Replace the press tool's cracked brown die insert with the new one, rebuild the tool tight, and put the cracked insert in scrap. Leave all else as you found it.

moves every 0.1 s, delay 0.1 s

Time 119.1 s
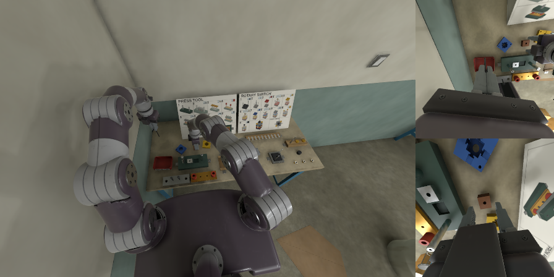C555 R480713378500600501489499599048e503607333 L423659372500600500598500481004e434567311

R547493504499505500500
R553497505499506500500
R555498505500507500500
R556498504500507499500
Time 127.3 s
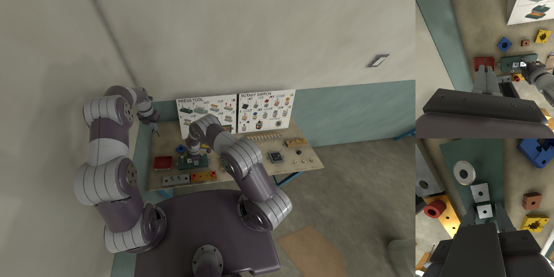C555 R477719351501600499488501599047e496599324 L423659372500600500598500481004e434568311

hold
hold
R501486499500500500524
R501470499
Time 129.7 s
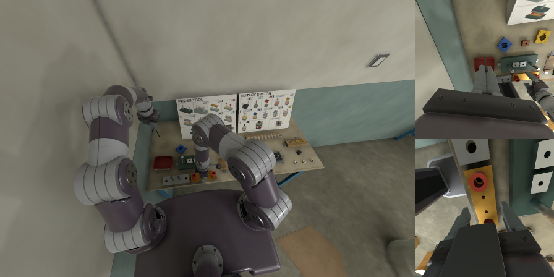C555 R490720325500600499488501599072e498593315 L423658372500600501598500481004e434567311

R501515499
R501505499
hold
R500499500500500500460
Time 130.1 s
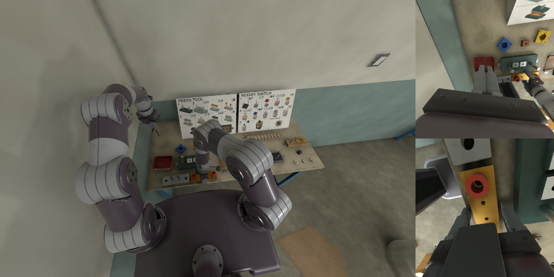C555 R490724325500600500487500599072e498597315 L423658372500600500598500481004e434566312

R500499500500500500460
R500499499500500500460
R501499499500500500490
R501499499500500500490
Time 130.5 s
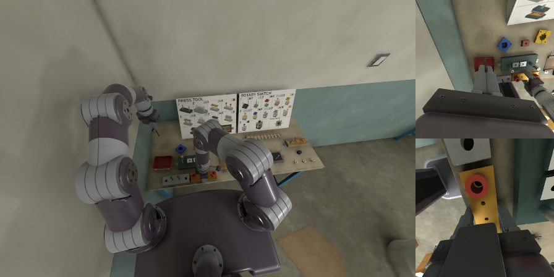C555 R490724325500600500488500599056e498597315 L423658372500600500598500481004e434566312

R501499499500500500490
hold
hold
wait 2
R500490499
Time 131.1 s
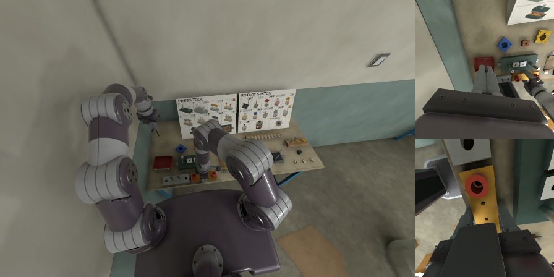C555 R490724325500600500488500599056e498597315 L423658372500600500598500481004e434566312

R500480499
R500471500
R501464499
R501463499
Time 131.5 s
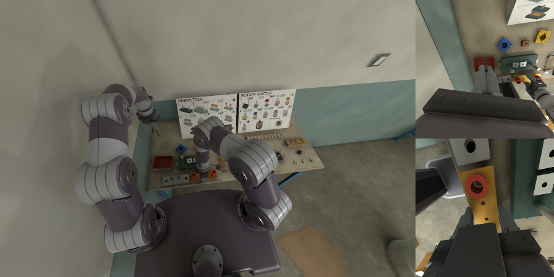C556 R490715324500600500487500599056e500587312 L423658372500600500598500481004e434566311

R500464499
R500470500
R500474500
R501482499
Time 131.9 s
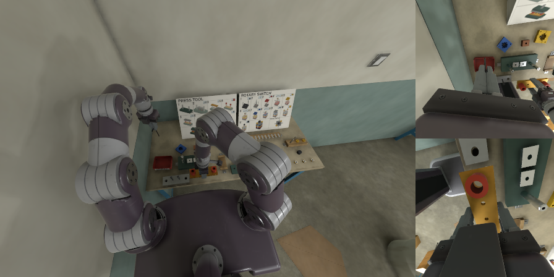C555 R490702325500600500488500599056e503576309 L423658372500600500598500481004e434566312

R500488500
R499490501
R499489502
R498489503
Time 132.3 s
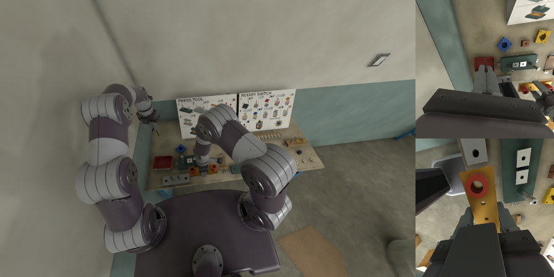C555 R490697325500600500488500599056e504573308 L423658372500600500598500481004e434566311

R496491504
R495493506
R493495509
R491496512
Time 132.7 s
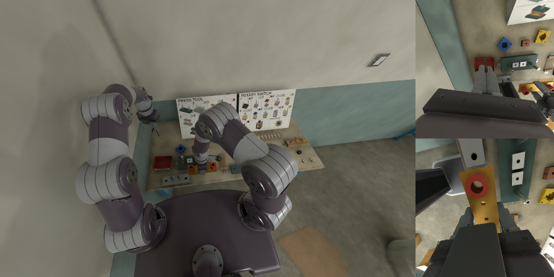C555 R488695328500600500488500599056e504572308 L423658372500600500598500481004e434566312

R490497514
R488497516
R487497517501500501500
R487498518
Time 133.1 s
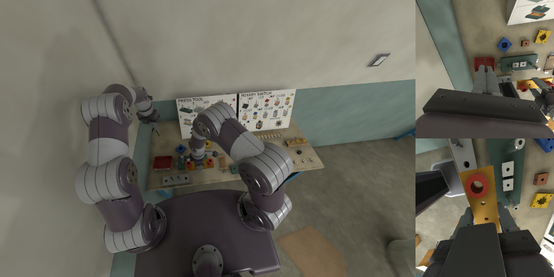C555 R483695334500600500488500599056e502575310 L423658372500600500598500481004e434566311

R487497518
R487497518
R487497517
R488497515
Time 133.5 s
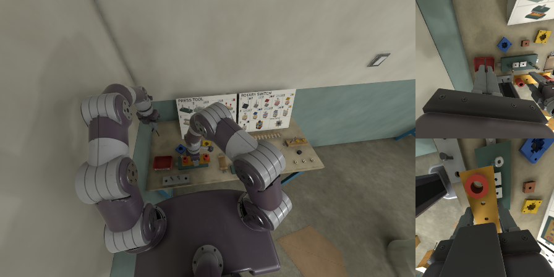C556 R478695342500600500488500599056e500578314 L423658372500600500598500481004e434566311

R490497513
R492496511
R494497508
R496497505
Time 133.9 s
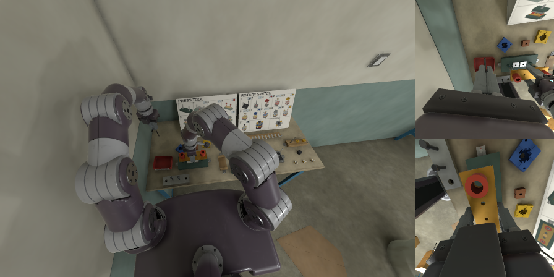C556 R473696348500600500488500599056e498581316 L423658372500600500598500481004e434566311

R497497503
R499497501
hold
hold
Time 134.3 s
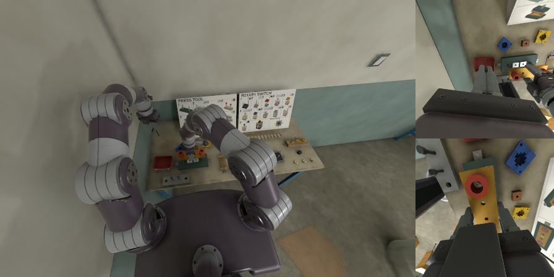C556 R472696349500600500488500599056e498582316 L423658372500600500598500481004e434566311

R501499500
R501502501
R501504501
R501504500500501500500
R501504498
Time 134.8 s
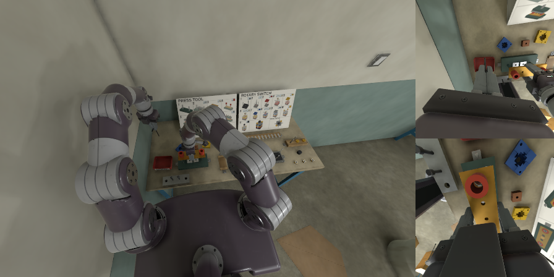C556 R472698350500600500488500599056e498584317 L423658372500600500598500481004e434566311

R501504499
R501505500
R501506500
R501512500
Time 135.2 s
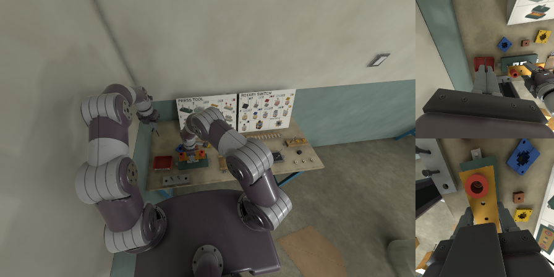C555 R472702350500600500488500599056e497587318 L423658372500600500598500481004e434566311

R500518500
R500522500
R501521500
R501514500
